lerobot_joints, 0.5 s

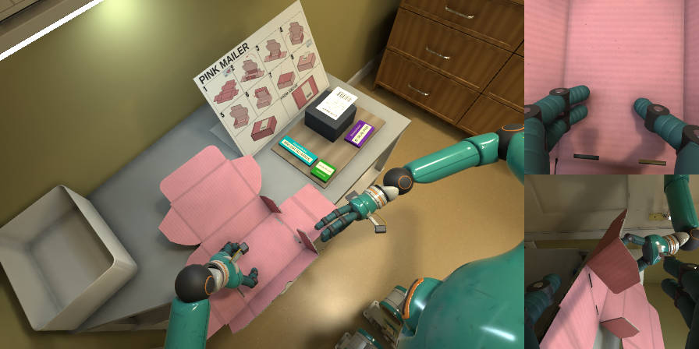R joints 46 61 -48 126 109 -14 -59, 386 4 51, 19 97 -18, 4 17 98, 105, tips 0 -62 146, 12 60 147, -12 60 147. L joints 61 71 -33 111 90 -75 44, 482 201 23, 7 -42 -90, -100 3 -9, 46, tips 0 32 145, 12 -30 147, -12 -33 148. Torso joints 388. Base. Camera 291 210 792, 40 -25 -88, -68 -73 -10
{"right_j1.pos": 45.6, "right_j2.pos": 60.6, "right_j3.pos": -48.2, "right_j4.pos": 125.5, "right_j5.pos": 109.3, "right_j6.pos": -14.0, "right_j7.pos": -59.2, "right_grip.pos": 83, "right_thumb_x.pos": 0.0, "right_thumb_y.pos": -61.7, "right_thumb_z.pos": 145.7, "right_index_x.pos": 11.5, "right_index_y.pos": 60.3, "right_index_z.pos": 146.7, "right_middle_x.pos": -11.5, "right_middle_y.pos": 60.2, "right_middle_z.pos": 146.8, "left_j1.pos": 60.9, "left_j2.pos": 70.8, "left_j3.pos": -33.4, "left_j4.pos": 111.0, "left_j5.pos": 90.0, "left_j6.pos": -74.7, "left_j7.pos": 44.2, "left_grip.pos": 37, "left_thumb_x.pos": 0.0, "left_thumb_y.pos": 31.8, "left_thumb_z.pos": 145.2, "left_index_x.pos": 11.5, "left_index_y.pos": -30.2, "left_index_z.pos": 146.5, "left_middle_x.pos": -11.5, "left_middle_y.pos": -32.9, "left_middle_z.pos": 147.6, "t1.pos": 387.5, "forward.pos": 0.0, "left.pos": 0.0, "turn_left.pos": 0.0}

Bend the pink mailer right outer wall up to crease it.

{"right_j1.pos": 46.9, "right_j2.pos": 58.3, "right_j3.pos": -43.3, "right_j4.pos": 121.3, "right_j5.pos": 115.1, "right_j6.pos": -19.9, "right_j7.pos": -62.6, "right_grip.pos": 84, "right_thumb_x.pos": 0.0, "right_thumb_y.pos": -62.2, "right_thumb_z.pos": 145.6, "right_index_x.pos": 11.5, "right_index_y.pos": 60.6, "right_index_z.pos": 147.2, "right_middle_x.pos": -11.5, "right_middle_y.pos": 60.7, "right_middle_z.pos": 146.8, "left_j1.pos": 60.4, "left_j2.pos": 70.1, "left_j3.pos": -34.1, "left_j4.pos": 110.0, "left_j5.pos": 89.8, "left_j6.pos": -74.5, "left_j7.pos": 43.4, "left_grip.pos": 46, "left_thumb_x.pos": 0.0, "left_thumb_y.pos": 34.2, "left_thumb_z.pos": 146.2, "left_index_x.pos": 11.5, "left_index_y.pos": -28.7, "left_index_z.pos": 146.0, "left_middle_x.pos": -11.5, "left_middle_y.pos": -43.3, "left_middle_z.pos": 147.8, "t1.pos": 386.2, "forward.pos": 0.0, "left.pos": -0.2, "turn_left.pos": 0.0}
